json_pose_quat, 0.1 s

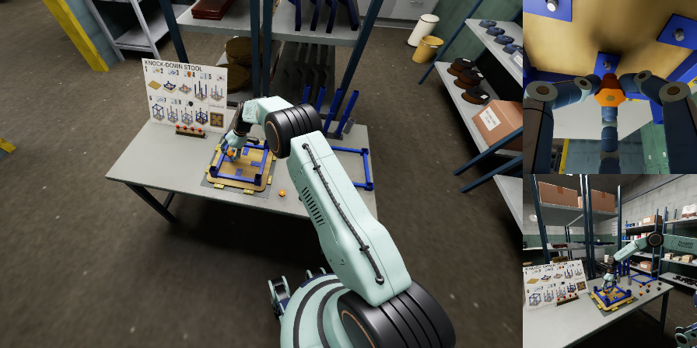R 640 214 69, 5 37 -93, -77 61 20, 21, tips 0 -18 145, 17 9 145, -16 9 145. Base. Camera 42 195 783, 54 -12 -84, -21 -98 0
{"arm": {"position": [0.640, 0.214, 0.069], "rotation": [0.103, -0.413, 0.891, 0.161], "gripper": 0.021, "thumb": [0.000, -0.018, 0.145], "index": [0.017, 0.009, 0.145], "middle": [-0.016, 0.009, 0.145]}, "base": [0.000, 0.000, 0.000]}

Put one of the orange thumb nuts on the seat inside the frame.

{"arm": {"rotation": [0.104, -0.412, 0.891, 0.160], "thumb": [0.002, 0.013, 0.125], "index": [-0.020, -0.012, 0.111], "middle": [0.015, -0.011, 0.122]}}
